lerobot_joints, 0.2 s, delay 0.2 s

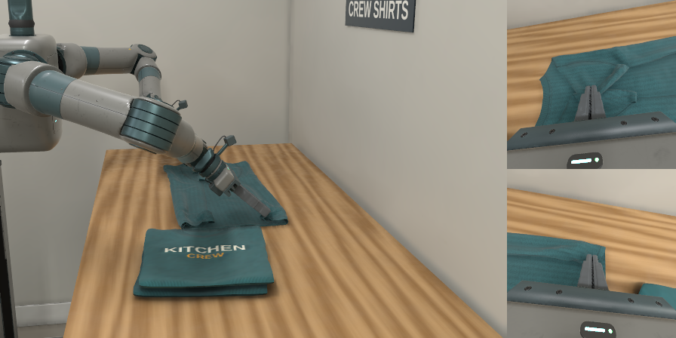R joints 82 48 -110 121 -161 68 -83, 670 -234 31, 74 1 -67, 1 -100 0, 1. L joints 89 52 -119 138 -158 76 -77, 561 247 48, 67 0 -74, 0 -100 0, 2. Torso joints 689. Base. Camera 369 -1788 564, 17 95 -26, 99 -17 0
{"right_j1.pos": 81.7, "right_j2.pos": 47.7, "right_j3.pos": -110.2, "right_j4.pos": 120.7, "right_j5.pos": -160.8, "right_j6.pos": 67.7, "right_j7.pos": -83.4, "right_grip.pos": 1, "left_j1.pos": 89.1, "left_j2.pos": 52.3, "left_j3.pos": -119.4, "left_j4.pos": 138.2, "left_j5.pos": -157.8, "left_j6.pos": 76.1, "left_j7.pos": -76.5, "left_grip.pos": 2, "t1.pos": 689.4, "forward.pos": 0.0, "left.pos": 0.0, "turn_left.pos": 0.0}

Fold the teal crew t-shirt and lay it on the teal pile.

{"right_j1.pos": 80.1, "right_j2.pos": 49.1, "right_j3.pos": -110.5, "right_j4.pos": 125.4, "right_j5.pos": -163.3, "right_j6.pos": 71.1, "right_j7.pos": -81.7, "right_grip.pos": 0, "left_j1.pos": 87.7, "left_j2.pos": 53.1, "left_j3.pos": -119.8, "left_j4.pos": 142.2, "left_j5.pos": -158.9, "left_j6.pos": 79.4, "left_j7.pos": -75.3, "left_grip.pos": 0, "t1.pos": 689.4, "forward.pos": 0.2, "left.pos": 0.0, "turn_left.pos": 0.0}
